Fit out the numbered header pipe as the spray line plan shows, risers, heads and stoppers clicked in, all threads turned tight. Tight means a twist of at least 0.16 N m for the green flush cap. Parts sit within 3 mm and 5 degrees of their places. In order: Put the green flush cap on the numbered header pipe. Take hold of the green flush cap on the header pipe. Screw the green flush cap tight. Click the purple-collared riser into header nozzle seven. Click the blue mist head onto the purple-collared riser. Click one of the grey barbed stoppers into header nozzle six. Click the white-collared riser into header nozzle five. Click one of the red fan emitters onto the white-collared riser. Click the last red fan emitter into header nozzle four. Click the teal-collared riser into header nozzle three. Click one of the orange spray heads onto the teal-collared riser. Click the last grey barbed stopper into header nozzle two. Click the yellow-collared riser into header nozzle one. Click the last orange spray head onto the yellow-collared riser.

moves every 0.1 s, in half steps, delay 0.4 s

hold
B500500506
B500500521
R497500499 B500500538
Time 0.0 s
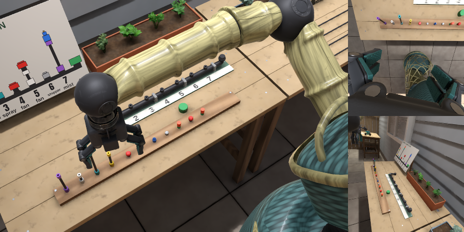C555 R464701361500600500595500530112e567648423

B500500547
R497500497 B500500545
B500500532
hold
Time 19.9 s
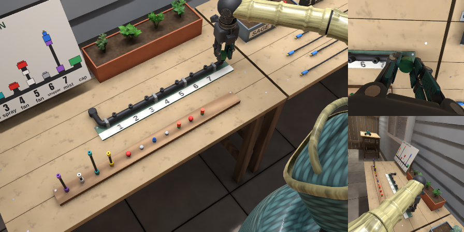C555 R548770511500600500597500523032e655700457

R504500499500604500500
R504500499500604500500
R504500499500606500500
R503500497499604498500e500500500
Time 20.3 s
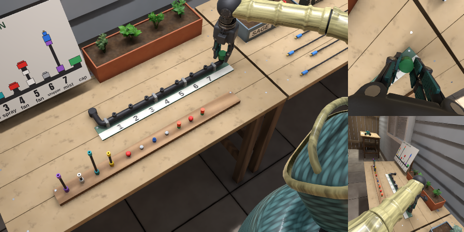C555 R547770511500600500586500449032e655699457

R505500496497604499500
R505500494498606501500
R505500494500604500500
R503500495499604498500
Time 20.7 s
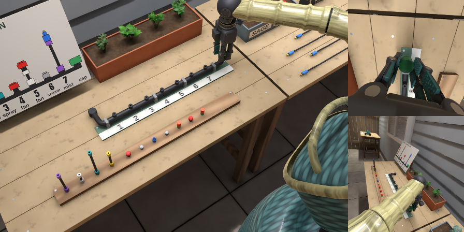C555 R547770511500600500525500403032e655697457

R503500495497604499500e496498501
R503500495497604499500
R504500492497604499500
R500500494497604499500
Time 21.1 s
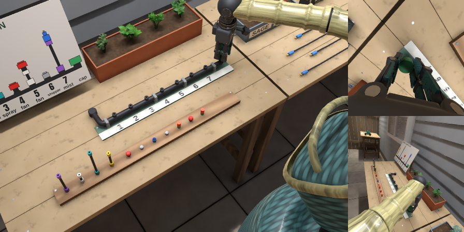C555 R547770511499600501450500413031e655697457

R500500494498604501500
R500500494498604501500e498498501
R500500494498604501500
R500500494498604501500
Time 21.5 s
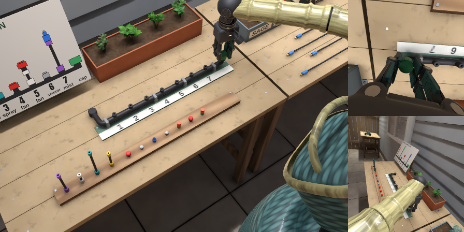C555 R548770511500600501404500473031e654695456

R498500494498592501500
R498500494498572501500
R498500494498544501500
R498498494500518500500
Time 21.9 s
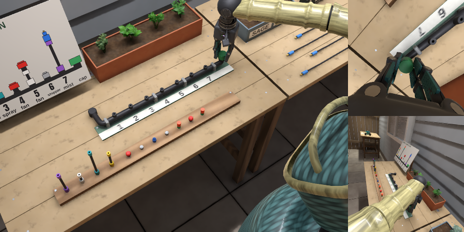C555 R548770511500600501412500548031e654693456

hold
hold
R498498494498500501512
Re501510502
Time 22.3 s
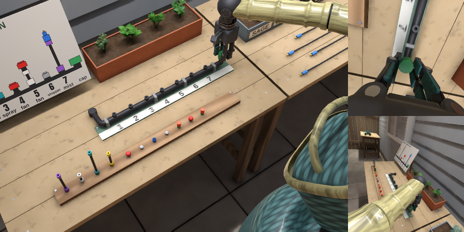C555 R548770511500600500449500586031e653691456

R498498494500498500500
R502500499
R502500499500492500500
R500500500500470500500
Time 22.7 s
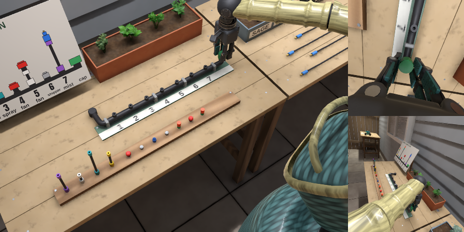C555 R548770511500600500451500587031e653691456

R497500499500444500500
R497498499500420500500
R499498498500404500500
R500498500500398500500e503514501
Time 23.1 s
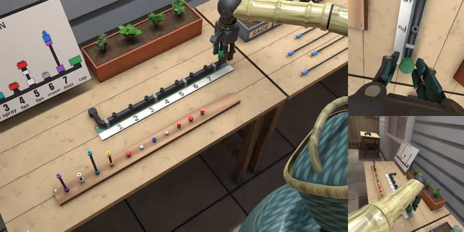C555 R548770511500600500449500586043e654692456

R500500500500396500500
R500500500500396500500
R499500498500396500500
R499498498500396500500
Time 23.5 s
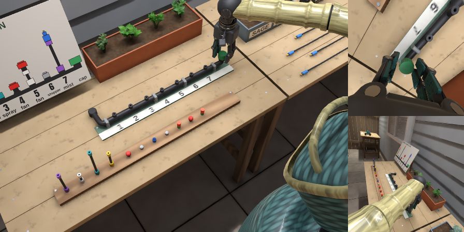C555 R548770511500600500411500547043e654693456

R499500498500396500500e501514502
R500500500500396500500
R500500500500396500500
R497498499500396500500
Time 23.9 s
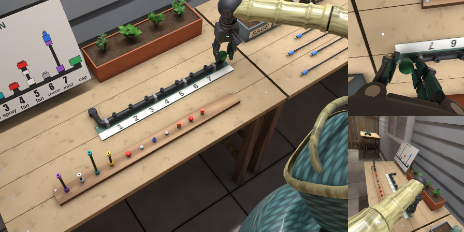C555 R548770511500600500404500471043e654695456

R497498499500396500500
R500500500500396500500e504508499
R500500500500396500500
R499500498500396500500
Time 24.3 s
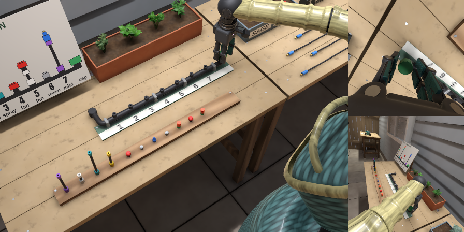C555 R548770511500600500452500412043e655697457

R497498499500396500500e499510503
R499500498500396500500
R500500500500394500500
R500500500500396500500
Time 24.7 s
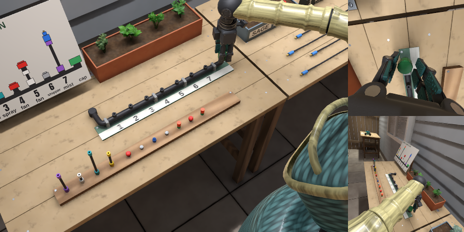C555 R548770511500600500527500404043e655698457

R499498498500396500500
R499498498500396500500e504508499
R500498500500396500500
R500500500500400500500
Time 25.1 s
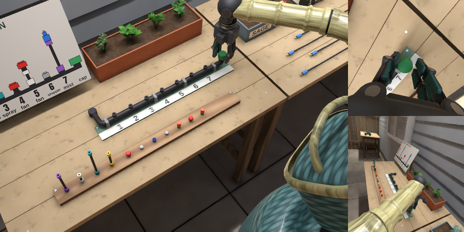C555 R548770511500600500587500450043e655699457

R497498499500416500500
R499500498500438500500
R499500498500466500500
R500500500
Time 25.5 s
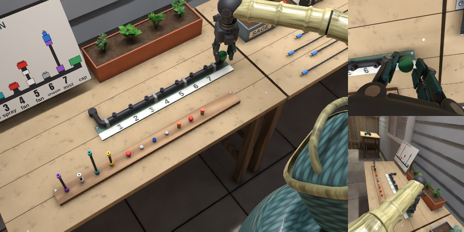C555 R548770511500600500597500525043e655700457

hold
R499498498502500499460
R499498498502500499460
R500500500500500500460e504506499
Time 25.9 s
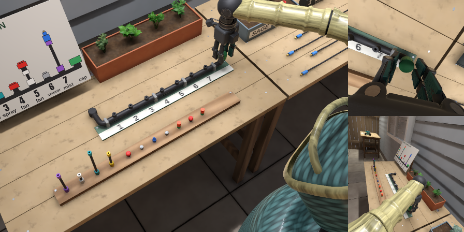C555 R548770511500600500575500567043e655700457

R498500501500500500467e502508499
R498500501500506500500
R498500501500528500500
R498500501500554500500
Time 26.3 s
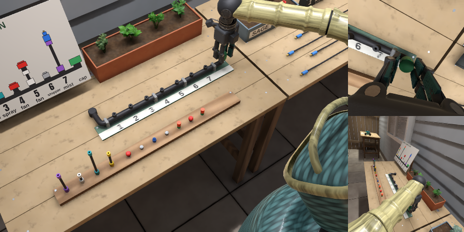C555 R548770511500600500574499567033e655700457

R497500499500578500500
R498500501500596500500
R500500500500604500500e502500499
R500500500500606500500
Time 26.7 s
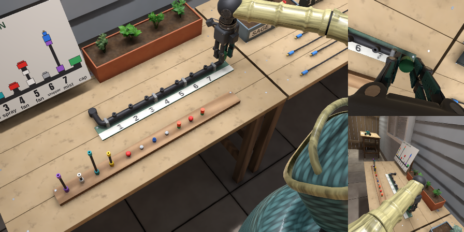C555 R548770511500600500580500560032e655701457

R503500501500604500500
R503500501500604500500
R503500501500606500500e502498499
R504500499500604500500
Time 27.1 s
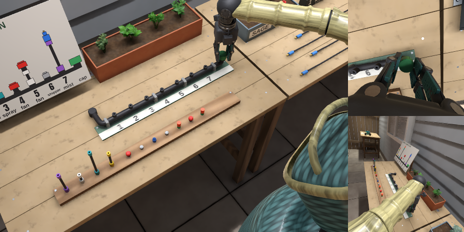C555 R548770511500600500600500499032e655700457

R504500499500604500500
R506500498502606499500
R505500496502604499500e504498499
R507500496499604498500
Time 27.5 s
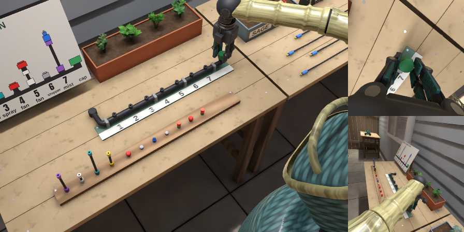C555 R547770511500600499571500429032e654699457

R507500496499604498500
R506500494499604498500
R506500494497606499500e502498499
R506500492497606499500
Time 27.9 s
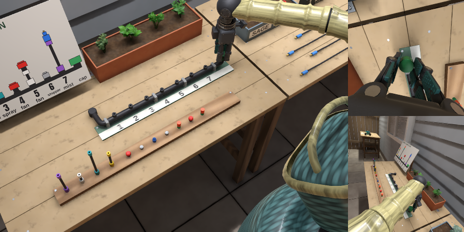C555 R547770511499600500501500400032e654698457

R506500492497604499500
R503500491497604499500
R503500491498604501500e502496499
R501500489498602501500e502498499
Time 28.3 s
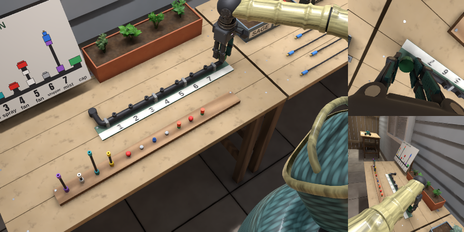C555 R547770512499600501431500428032e654696457

R501500489498604501500e498498501
R499500490498604501500
R497498490498602501500
R497498490498586501500
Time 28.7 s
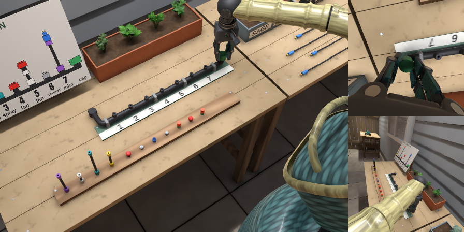C555 R548770512500600501400500497032e654695456

R497498490498566501500
R496498493499536503500
hold
hold
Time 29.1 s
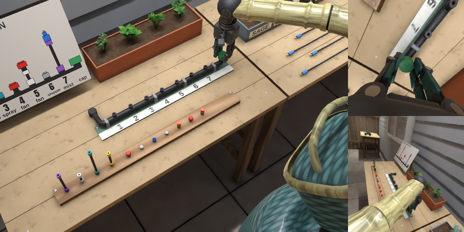C555 R548770512500600501426500567032e654693456

R496498493498500501511
hold
hold
R502500499
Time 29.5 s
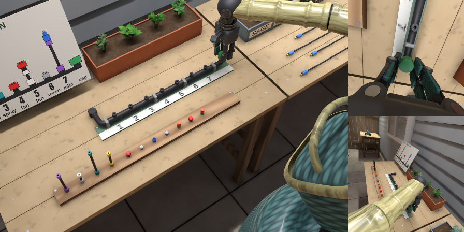C555 R548770511500600501450500587032e653692456

R503500501500496500500
R502500499500474500500
R499498498500450500500
R499500498500424500500e504514501
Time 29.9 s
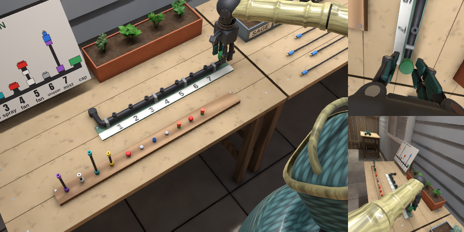C555 R547770511500600500450500587044e653692456

R498500501500406500500
R500500500500398500500
R497498499501396502500
R499498498500396500500
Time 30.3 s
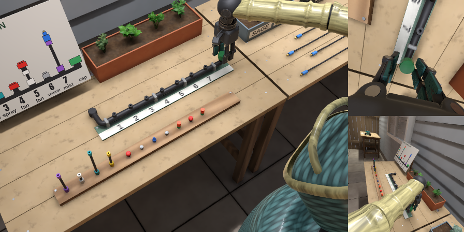C555 R548770511500600500435500576044e654692456

R500500500500396500500e503514501
R500500500500396500500
R499500498500396500500
R497498499500396500500
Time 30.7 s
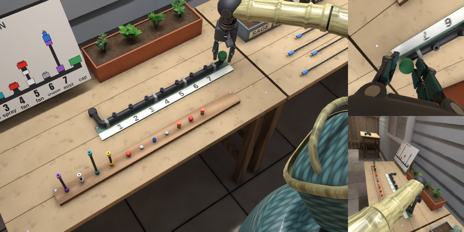C555 R548770511500600500401500513044e654694456

R497498499500396500500
R500498500500396500500e501514502
R500498500500396500500
R499500498500396500500
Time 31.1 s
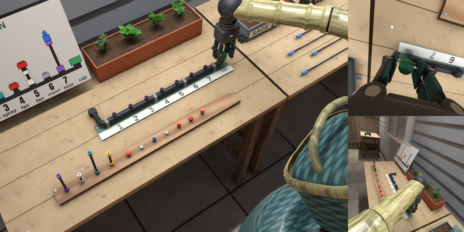C555 R548770511500600500420500440044e655696457

R499500498500396500500
R499500498500396500500
R500500500500396500500
R500498500500396500500e504508499
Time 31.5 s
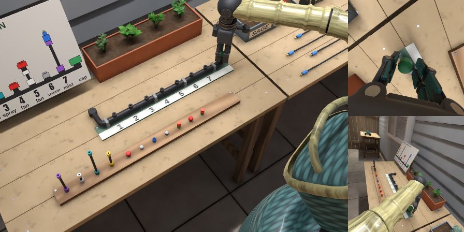C555 R548770511500600500485500401044e655698457

R498498501500396500500
R497500499500396500500
R499498498500396500500
R499500498500398500500e501512502
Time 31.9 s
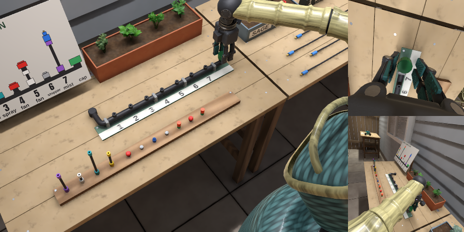C555 R548770511500600500558500419044e655698457

R500498500500398500500
R500502500500398500500
R500500500500412500500
R499498498500432500500
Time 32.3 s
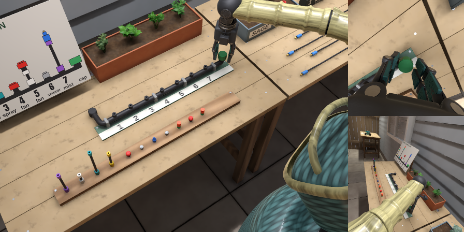C555 R548770511500600500599500483044e655699457

R499498498500460500500
hold
hold
R500498500500500500460
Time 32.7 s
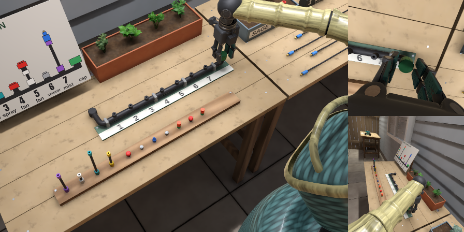C555 R548770511500600500585500552044e655701457

R500498500500500500460
R499500498500500500460
R497500499
R497500499500504500500
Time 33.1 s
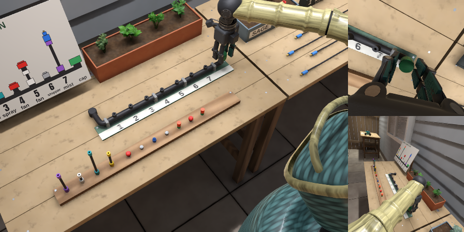C555 R548770511500600500575500567044e655701457

R497500499500522500500
R497500499500548500500e498504501
R497500499500574500500
R497500499500594500500
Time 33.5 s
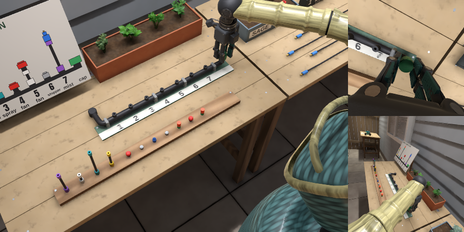C555 R548770511500600500574500567032e655701457

R497500499500602500500
R498500501500604500500e500500500
R502500499499604498500
R502500499499606498500
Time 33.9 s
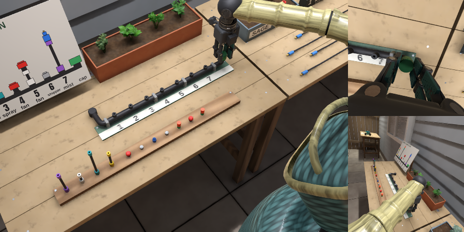C555 R548770511500600500592500539032e655701457

R502500499499604498500
R502500499500604500500e500498500
R504500499499606498500
R504500499499606498500
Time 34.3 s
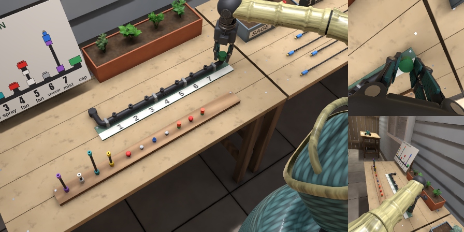C555 R547770511500600500593500464032e655700457

R503500497499604498500
R503500497500604500500e502498499
R505500494500604500500
R505500494500604500500
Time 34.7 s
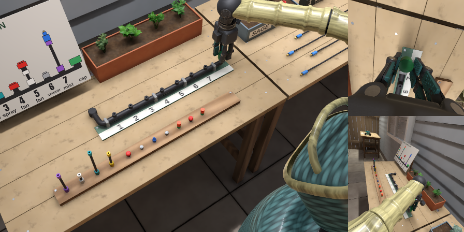C555 R547770511500600500541500409032e655699457

R505500494497604499500
R503500495497604499500e498500501
R502500493497604499500
R502500493498604501500
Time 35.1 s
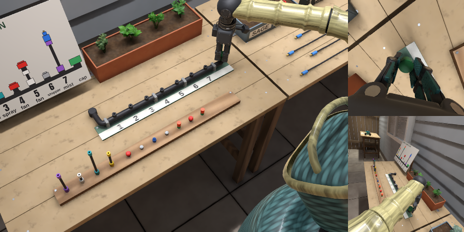C555 R547770511499600501466500406031e655697457

R502500493498602501500
R500500494498586501500
R500500494497566499500
R500500494498538501500
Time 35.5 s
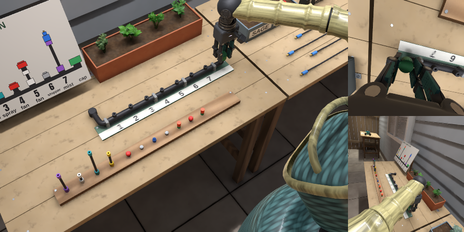C555 R548771511500600501410500457031e654696457

R501500496498516501500
hold
hold
R501500496499528498500e502504499
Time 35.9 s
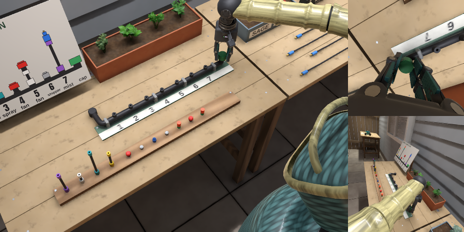C555 R548771511500600501402500517032e654694456

R501500497499554498500
R503500495498578501500
R501500496498592501500
R501500496499584498500
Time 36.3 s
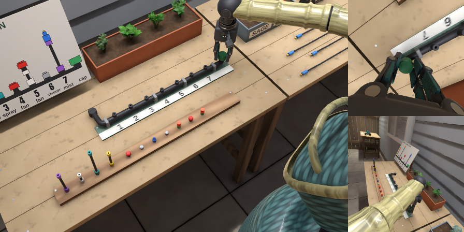C555 R548771511499600500403499523032e654694456

R501500496499566498500e500500500
R501500496498538501500
R503500495498514501500
hold
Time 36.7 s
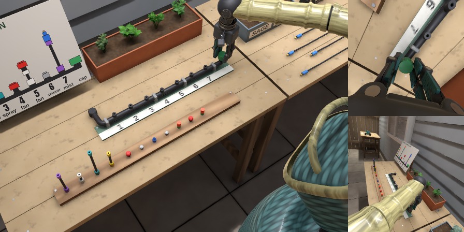C555 R548771511499600500425499567033e654693456

hold
R501500496500502500512
hold
hold
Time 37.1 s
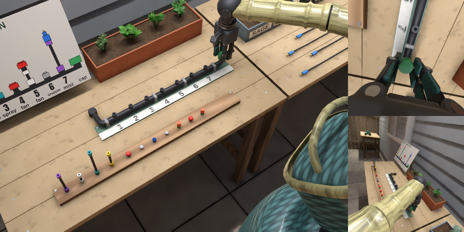C555 R548771511500600500448500586031e654693456

hold
R497490499500498500500
R497474499500492500500
R495464497500482500500
